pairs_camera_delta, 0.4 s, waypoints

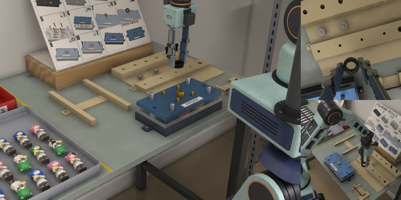R 89 -139 1379, -2 87 49, 74 -32 60, 41. Base. Camera 1436, 2 -88 -48

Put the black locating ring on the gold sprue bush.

position x=-1 y=+42 z=-154 rotation rx=-0.5 ry=+0.1 rz=-0.2 grip=-9 | base forward=+0 left=+0 turn_left=+0.0
